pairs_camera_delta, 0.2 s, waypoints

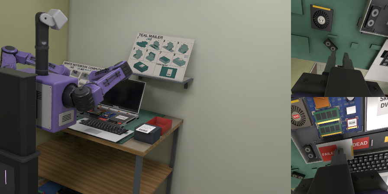R -333 80 1884, -9 96 26, 90 19 -40, 2. L -547 47 1855, -12 97 21, 90 20 -39, 22. Base. Camera 1486, 10 -96 -26

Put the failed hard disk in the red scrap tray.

R: position x=+58 y=+3 z=-17 rotation rx=-0.2 ry=+0.0 rz=+0.0 grip=-2 | L: position x=+1 y=+0 z=+0 rotation rx=+0.0 ry=+0.0 rz=+0.1 | base forward=+0 left=+0 turn_left=+0.0
